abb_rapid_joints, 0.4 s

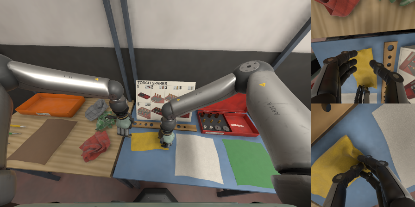R joints 100 13 -127 111 -54 -3 -51, 425 -58 24, 1 1 -100, -57 -82 -1, 0, tips 0 -7 145, 23 -4 145, 0 10 148, -23 -4 144. L joints 110 33 -123 116 -64 5 -24, 463 166 112, 1 1 -100, 97 -25 0, 30, tips 0 25 145, 23 -23 147, 0 -23 147, -23 -23 147. Torso joints 792. Base. Head 0 45. Camera 137 1 671, 70 0 -71, 0 -100 0
T_ROB_R: MoveAbsJ [100.5,13.0,-127.0,111.0,-53.8,-2.7,-51.5], vmax, fine, tool0;
T_ROB_R: g_MoveTo 0.0;
T_ROB_R: Set_thumb [0.0,-7.1,145.1];
T_ROB_R: Set_index [23.0,-4.4,144.5];
T_ROB_R: Set_middle [0.0,9.6,148.4];
T_ROB_R: Set_ring [-23.0,-4.1,144.4];
T_ROB_L: MoveAbsJ [110.0,32.8,-122.9,116.5,-63.7,5.1,-24.1], vmax, fine, tool0;
T_ROB_L: g_MoveTo 29.9;
T_ROB_L: Set_thumb [0.0,24.9,144.5];
T_ROB_L: Set_index [23.0,-22.6,146.6];
T_ROB_L: Set_middle [0.0,-22.7,146.6];
T_ROB_L: Set_ring [-23.0,-22.6,146.8];
Set_torso [792.0];
Set_base [0.0,0.0,0.0];
Set_head [0.0,45.0];

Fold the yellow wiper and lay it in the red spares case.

T_ROB_R: MoveAbsJ [100.5,16.4,-126.7,115.4,-52.1,-7.7,-48.4], vmax, fine, tool0;
T_ROB_R: Set_thumb [0.0,2.4,140.6];
T_ROB_R: Set_index [23.0,-4.4,144.4];
T_ROB_R: Set_middle [0.0,-0.8,144.6];
T_ROB_R: Set_ring [-23.0,-3.5,144.3];
T_ROB_L: g_MoveTo 30.6;
T_ROB_L: Set_thumb [0.0,25.0,144.5];
T_ROB_L: Set_index [23.0,-22.4,146.7];
T_ROB_L: Set_middle [0.0,-23.1,146.6];
T_ROB_L: Set_ring [-23.0,-23.0,146.9];
